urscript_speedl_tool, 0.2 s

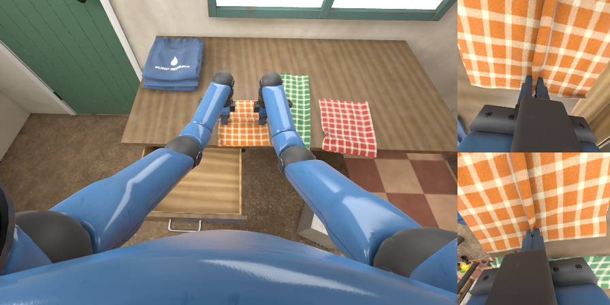R 149 730 552, 0 100 0, 2 0 100, 4. L -20 730 557, 0 100 0, -2 0 -100, 12. Base. Camera 1545, 0 88 47, 100 0 0

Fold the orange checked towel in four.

speedl(in_tool([0.000, 0.000, -0.053, -0.02, 0.00, 0.00]), a=5) # right
rq_move(251) # right
speedl(in_tool([-0.002, 0.000, -0.054, 0.06, 0.00, 0.00]), a=5) # left
rq_move(238) # left
set_base([0.000, 0.000, 0.00])
